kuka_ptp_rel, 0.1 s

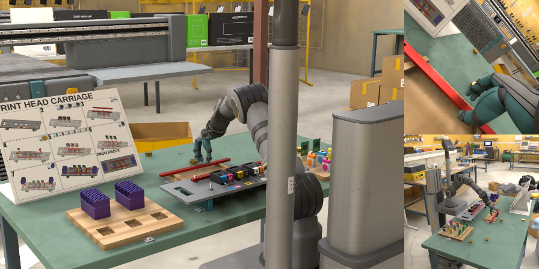R joints 7 41 -20 73 40 38 -44, 629 -153 856, 0 0 -100, 100 0 0, 30, tips 13 18 104, 20 60 106, 5 60 106. Torso joints 427. Base. Camera -715 790 1390, 79 -55 -26, -57 -82 -1

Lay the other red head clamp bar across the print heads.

PTP_REL {A1 0.20, A2 0.16, A3 0.30, A4 0.35, A5 0.24, A6 -0.50, A7 -0.44}
GRIP(20.0)
SET_index({index_x 0.0, index_y -2.0, index_z -0.5})
SET_middle({middle_x 0.0, middle_y -1.3, middle_z -0.5})
